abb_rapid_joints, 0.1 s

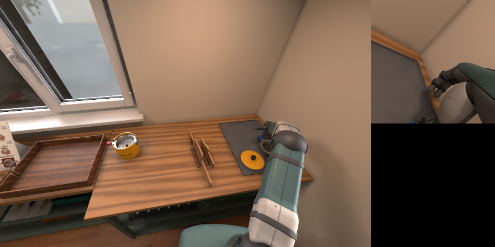R joints 27 65 62 1 0, 773 -347 50, 23 -12 -97, 86 -44 26, 50, tips 15 14 124, 24 80 125, 6 80 125. Torso joints 630. Base. Head 4 42. Camera 24 178 769, 74 5 -67, 7 -100 0
MoveAbsJ [27.0,64.7,61.9,1.5,0.1], vmax, fine, tool0;
g_MoveTo 50.1;
Set_thumb [15.2,14.4,124.1];
Set_index [24.0,79.5,125.3];
Set_middle [6.1,79.6,125.3];
Set_torso [629.7];
Set_base [0.0,0.0,0.0];
Set_head [4.1,41.9];

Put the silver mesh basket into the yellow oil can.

MoveAbsJ [24.7,59.4,72.8,-4.0,0.0], vmax, fine, tool0;
g_MoveTo 49.7;
Set_thumb [15.3,14.5,124.1];
